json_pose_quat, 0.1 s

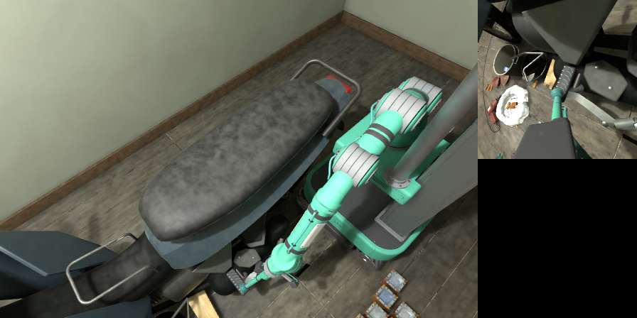R 64 788 311, 19 51 -84, 52 -78 -36, 40. Camera -103 857 1538, 45 -31 -84, -64 -76 -6
{"arm": {"position": [0.064, 0.788, 0.311], "rotation": [0.233, -0.929, -0.237, -0.163], "gripper": 0.040}}

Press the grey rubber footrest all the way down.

{"arm": {"position": [0.057, 0.774, 0.343]}}
